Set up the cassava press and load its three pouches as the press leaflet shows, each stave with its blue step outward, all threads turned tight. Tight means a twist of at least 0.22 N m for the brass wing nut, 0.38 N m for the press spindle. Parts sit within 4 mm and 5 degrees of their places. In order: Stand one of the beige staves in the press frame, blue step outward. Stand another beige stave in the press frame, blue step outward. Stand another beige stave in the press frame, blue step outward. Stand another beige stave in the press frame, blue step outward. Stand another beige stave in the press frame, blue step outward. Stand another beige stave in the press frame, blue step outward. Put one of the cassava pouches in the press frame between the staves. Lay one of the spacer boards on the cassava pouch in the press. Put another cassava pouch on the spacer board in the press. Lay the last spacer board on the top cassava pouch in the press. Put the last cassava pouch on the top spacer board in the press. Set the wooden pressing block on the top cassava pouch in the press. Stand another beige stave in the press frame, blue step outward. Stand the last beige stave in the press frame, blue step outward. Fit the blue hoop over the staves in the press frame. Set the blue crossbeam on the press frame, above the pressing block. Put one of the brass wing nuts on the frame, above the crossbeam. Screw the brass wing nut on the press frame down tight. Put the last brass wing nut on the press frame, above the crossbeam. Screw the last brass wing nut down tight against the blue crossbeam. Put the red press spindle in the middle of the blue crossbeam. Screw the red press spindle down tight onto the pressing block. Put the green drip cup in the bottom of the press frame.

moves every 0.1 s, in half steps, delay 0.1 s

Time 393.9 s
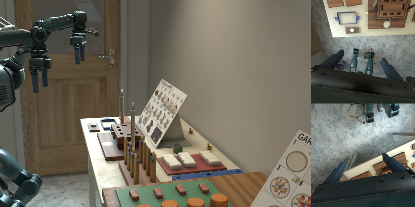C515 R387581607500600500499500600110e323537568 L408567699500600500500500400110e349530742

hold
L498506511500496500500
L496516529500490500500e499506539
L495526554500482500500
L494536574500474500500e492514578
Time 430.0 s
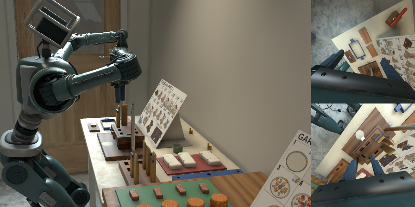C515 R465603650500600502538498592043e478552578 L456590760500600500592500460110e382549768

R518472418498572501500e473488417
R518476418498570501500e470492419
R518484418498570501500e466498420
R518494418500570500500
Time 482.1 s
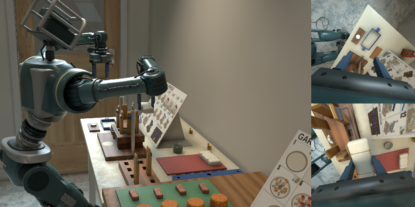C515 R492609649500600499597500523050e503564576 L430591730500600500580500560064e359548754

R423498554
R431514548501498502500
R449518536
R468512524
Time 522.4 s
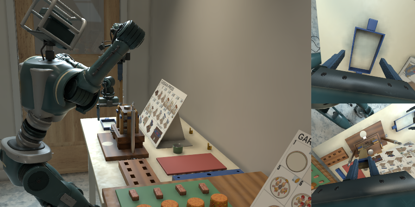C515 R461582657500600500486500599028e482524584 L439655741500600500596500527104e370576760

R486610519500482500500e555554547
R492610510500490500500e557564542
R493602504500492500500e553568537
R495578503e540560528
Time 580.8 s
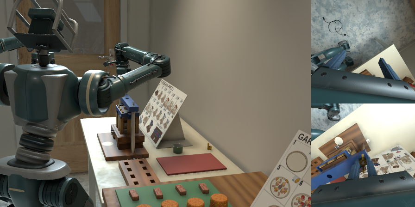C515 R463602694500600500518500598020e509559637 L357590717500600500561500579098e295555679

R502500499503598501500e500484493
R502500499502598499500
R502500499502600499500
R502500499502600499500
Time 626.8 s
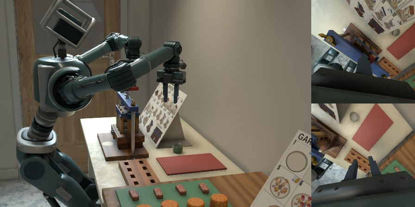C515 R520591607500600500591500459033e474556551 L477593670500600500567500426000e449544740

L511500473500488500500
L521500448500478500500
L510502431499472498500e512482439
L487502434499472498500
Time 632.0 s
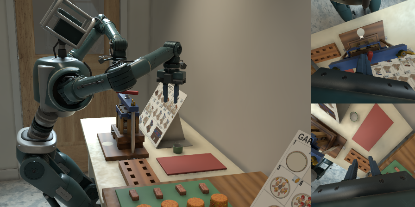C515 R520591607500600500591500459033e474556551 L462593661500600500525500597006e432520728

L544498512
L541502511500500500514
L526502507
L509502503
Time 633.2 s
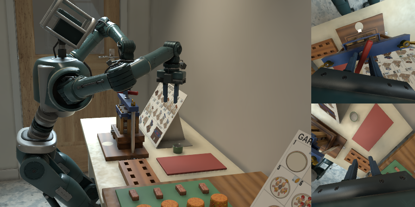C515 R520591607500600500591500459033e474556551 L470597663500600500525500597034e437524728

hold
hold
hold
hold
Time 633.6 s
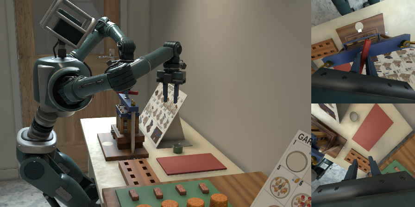C515 R520591607500600500591500459033e474556551 L470597663500600500525500597016e437524728

hold
L500502500500522500500
L500502500500564500500
L500502500500594500500e523528516
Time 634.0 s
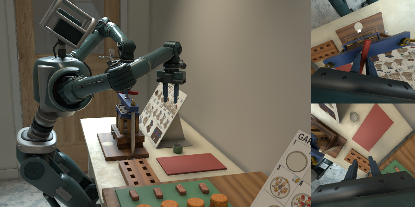C515 R520591607500600500591500459033e474556551 L470597663500600500543500590016e438526729

L500502500500604500500
L500502500500606500500
L500502500500606500500
L500502500500586500500
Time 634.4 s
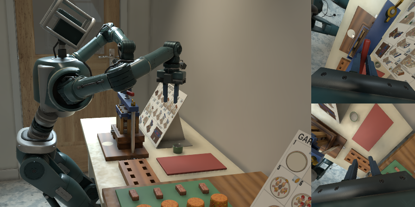C515 R520591607500600500591500459033e474556551 L470597663500600500593500537018e444533733

L499502498500546500500
hold
hold
L499502498500504500510
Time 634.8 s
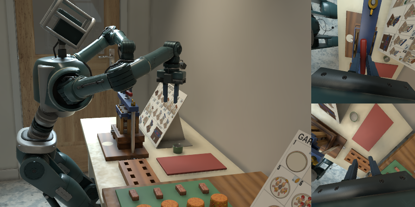C515 R520591607500600500591500459033e474556551 L470597663500600500598500520020e445535734

hold
hold
hold
L501496502
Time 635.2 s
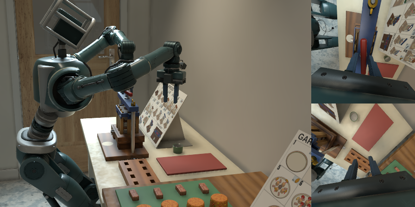C515 R520591607500600500591500459033e474556551 L470597663500600500598500518030e445535733

L501476504
L499458513
L501464548e473488539
L504482586e464500569
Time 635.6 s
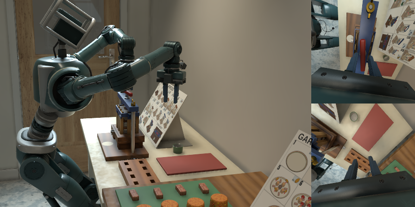C515 R520591607500600500591500459033e474556551 L470591667500600500598500518030e442533737

L505494609e459514587
L503500613e456524589
L500502613e452526583
L503502613e448528578
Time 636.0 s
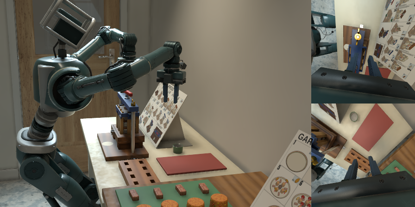C515 R520591607500600500591500459033e474556551 L471591687500600500598500518030e435536751

L503502613e447530572
L503502613e447530564
L503502613e445532558
L505502612e447532550
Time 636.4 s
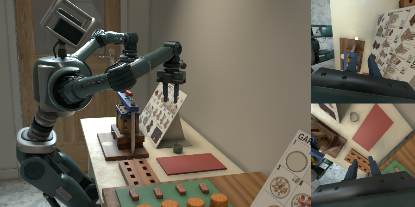C515 R520591607500600500591500459033e474556551 L472591713501600499598500518030e421544769

L504502615e448534544
L504502615e451532538
L503502613e454532533
L504502610e460528527
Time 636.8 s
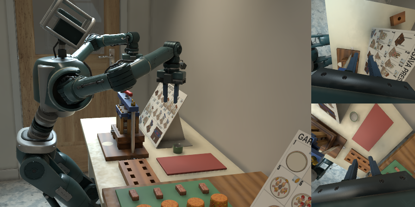C515 R520591607500600500591500459033e474556551 L473591737501600499598500518030e410551778

L503502606501500502500e466524520
L503500599e471518514
L501500574
L501500548
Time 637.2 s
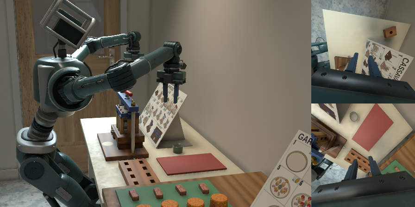C515 R520591607500600500591500459033e474556551 L473591757500600499598500518030e404555781

L503500522
hold
hold
L499500498
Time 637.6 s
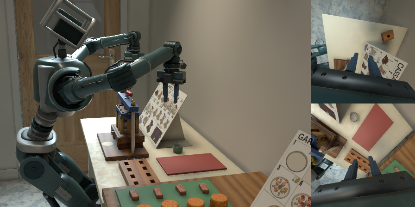C515 R520591607500600500591500459033e474556551 L474591760500600500598500518030e404556781

B499499500
B491495497
B478489493
B466482489
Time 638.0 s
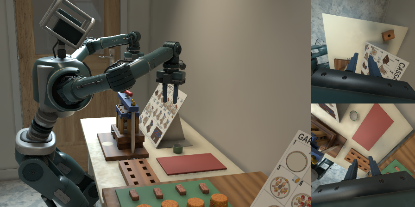C515 R518592605499600500591500459033e473556550 L473592758500600500598500517030e403556781

B462480488
B467483489
B481490493
hold
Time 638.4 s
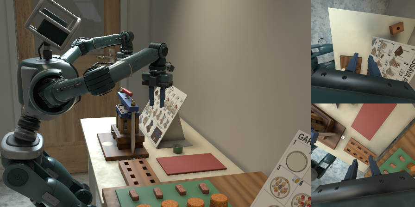C515 R504591589500600500590500456033e458556536 L464591743500600500599500514030e396556769

hold
hold
hold
hold
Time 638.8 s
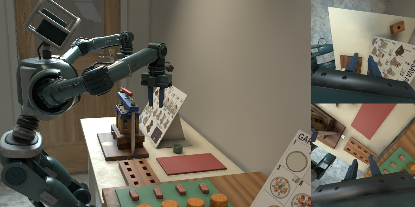C515 R504591589500600500590500456033e457556534 L464592744500600500599500514030e395556768

hold
hold
R501502502500502500534
R507516514500514500500
R515532531498530501500
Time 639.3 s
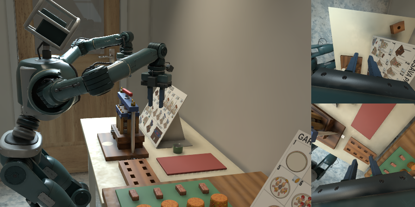C515 R505592590500600500588500452044e458556535 L464591743500600500599500514030e395556768

R526550550497546502500
R531562561497558502500
R534570569497564502500
R535572570497568502500
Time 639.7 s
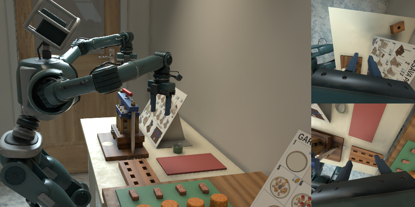C515 R511604602497600498563500423067e466557545 L464591744500600500599500514030e395556768

R536572572498568504500e545510571
R536572572499568503500e542512573
R537572574499568503500
R537572574499568503500
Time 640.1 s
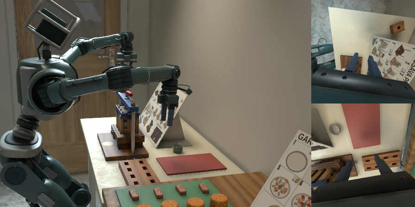C515 R518620617492600499519500402067e475560560 L464591743500600500599500514030e395555768

R537572574501568502500
R537572574502568503500
R537570574502568503500
R538570575504568502500
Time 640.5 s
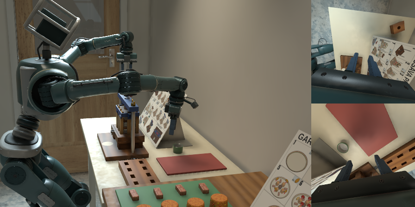C515 R526635632489599503470499405067e481568577 L464591743500600500599500514030e395555768

R537566574504566502500
R534560566504560502500
R526544550503544501500
R518530534502530499500
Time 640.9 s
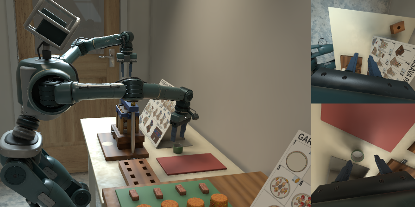C515 R532647645488599509436499423067e482577591 L464591744500600500599500514030e395555768

R511514517502514499500
R504504507502504499500
hold
hold
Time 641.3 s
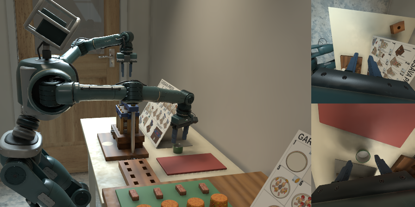C515 R533649648489599510429500429067e481580597 L464591743500600500599500514030e395555768

hold
hold
R497516502
R493534504
R493544504
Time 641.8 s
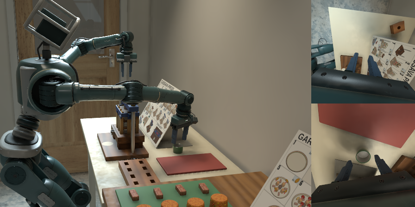C515 R533652648489599511429500429067e481582597 L464591743500600500599500514030e395555768

R498544504
R501536502
R500528500500500500474
R500516500
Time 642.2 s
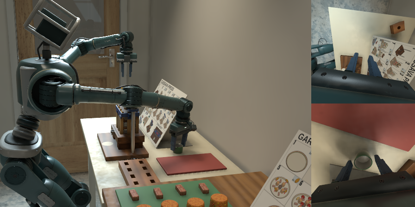C515 R533660649489599510429500429066e481586599 L464591744500600500599500514030e395555768

hold
hold
hold
R494482494500492500500
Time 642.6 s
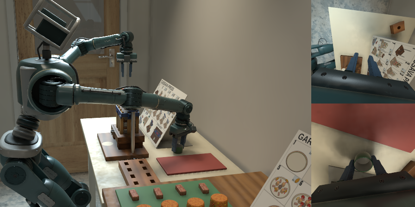C515 R533661649489599510429500429049e480587599 L464591744500600500599500514030e395555768

R483460489500482500500
R468436478500464500500
R454422471499446503500
R445414467499436503500e498432436
